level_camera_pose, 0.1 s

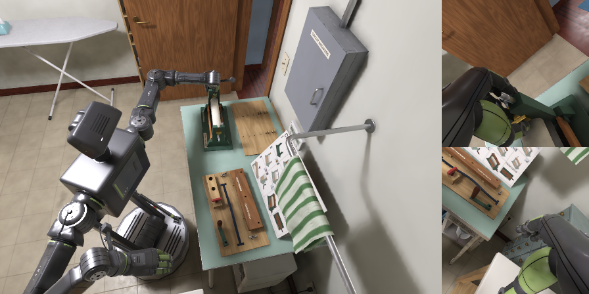R -207 920 180, 1 100 0, 96 -1 26, 96, tips 15 -12 123, 21 106 124, 4 106 125, -13 107 122, -28 104 102. L -8 1062 1151, 0 100 -1, 12 -1 -99, 27, tips 16 -26 124, 21 -68 125, 3 -68 126, -13 -62 122, -28 -63 110. Base. Camera 1212, 2 81 58, 100 -3 0
R448730295501600500596499526096t500500500i500500500m500500500r500500500l500500500 L498765538500600499512499401027t500500500i500500500m500500500r500500500l500500500 B500500500

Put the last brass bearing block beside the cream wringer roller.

L498766538500600499512499401033t500504500i501496500m500496500r500496500l500495500
